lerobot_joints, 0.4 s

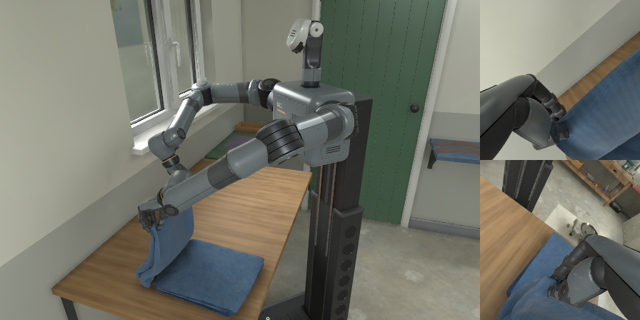R joints 73 59 -79 103 115 -72 -82, 492 -123 266, 10 -12 -99, -68 71 -16, 2, tips 18 31 125, 24 50 125, 6 50 125, -13 46 120. L joints 90 47 -114 79 -53 11 158, 633 13 264, 9 -9 -99, -68 72 -13, 4, tips 13 -33 123, 24 -53 125, 6 -54 127, -13 -50 122. Torso joints 832. Base. Camera 709 962 895, -34 -85 -41, -92 39 -3
{"right_j1.pos": 73.2, "right_j2.pos": 58.8, "right_j3.pos": -79.3, "right_j4.pos": 103.1, "right_j5.pos": 114.9, "right_j6.pos": -71.9, "right_j7.pos": -82.1, "right_grip.pos": 2, "right_thumb_x.pos": 18.3, "right_thumb_y.pos": 31.4, "right_thumb_z.pos": 124.7, "right_index_x.pos": 23.8, "right_index_y.pos": 50.4, "right_index_z.pos": 124.9, "right_middle_x.pos": 5.6, "right_middle_y.pos": 49.9, "right_middle_z.pos": 125.3, "right_ring_x.pos": -12.5, "right_ring_y.pos": 46.5, "right_ring_z.pos": 119.9, "left_j1.pos": 89.9, "left_j2.pos": 46.8, "left_j3.pos": -113.8, "left_j4.pos": 79.0, "left_j5.pos": -52.8, "left_j6.pos": 10.6, "left_j7.pos": 158.2, "left_grip.pos": 4, "left_thumb_x.pos": 13.5, "left_thumb_y.pos": -33.0, "left_thumb_z.pos": 123.5, "left_index_x.pos": 24.0, "left_index_y.pos": -52.7, "left_index_z.pos": 125.0, "left_middle_x.pos": 5.6, "left_middle_y.pos": -53.5, "left_middle_z.pos": 126.7, "left_ring_x.pos": -12.8, "left_ring_y.pos": -50.4, "left_ring_z.pos": 122.2, "t1.pos": 832.1, "forward.pos": 0.0, "left.pos": 0.0, "turn_left.pos": 0.0}

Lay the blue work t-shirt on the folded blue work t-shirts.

{"right_j1.pos": 72.4, "right_j2.pos": 56.9, "right_j3.pos": -82.2, "right_j4.pos": 108.9, "right_j5.pos": 108.0, "right_j6.pos": -66.6, "right_j7.pos": -74.8, "right_grip.pos": 0, "right_thumb_x.pos": 21.3, "right_thumb_y.pos": 69.1, "right_thumb_z.pos": 108.2, "right_index_x.pos": 21.8, "right_index_y.pos": 29.2, "right_index_z.pos": 115.1, "right_middle_x.pos": 5.6, "right_middle_y.pos": 38.6, "right_middle_z.pos": 118.9, "right_ring_x.pos": -12.8, "right_ring_y.pos": 44.3, "right_ring_z.pos": 118.8, "left_j1.pos": 86.8, "left_j2.pos": 51.8, "left_j3.pos": -114.8, "left_j4.pos": 85.0, "left_j5.pos": -55.1, "left_j6.pos": 5.1, "left_j7.pos": 156.4, "left_grip.pos": 1, "left_thumb_x.pos": 21.2, "left_thumb_y.pos": -67.2, "left_thumb_z.pos": 108.7, "left_index_x.pos": 22.1, "left_index_y.pos": -33.5, "left_index_z.pos": 115.9, "left_middle_x.pos": 5.6, "left_middle_y.pos": -38.8, "left_middle_z.pos": 118.8, "left_ring_x.pos": -12.1, "left_ring_y.pos": -47.6, "left_ring_z.pos": 120.5, "t1.pos": 832.1, "forward.pos": 0.1, "left.pos": 0.0, "turn_left.pos": 0.0}
